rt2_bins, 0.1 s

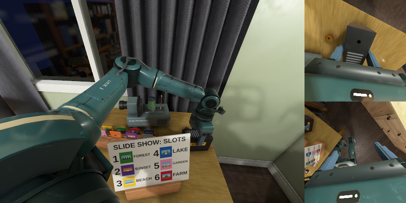R 353 -264 415, 0 0 -100, 0 -100 0, 110. L 494 137 69, 1 0 -100, -72 -69 -1, 62. Base. Head 41 34. Camera 96 58 504, 62 54 -56, 66 -75 0

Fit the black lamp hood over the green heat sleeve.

0 128 128 128 128 128 128 0 128 128 128 128 128 128 133 128 128 128 128 128
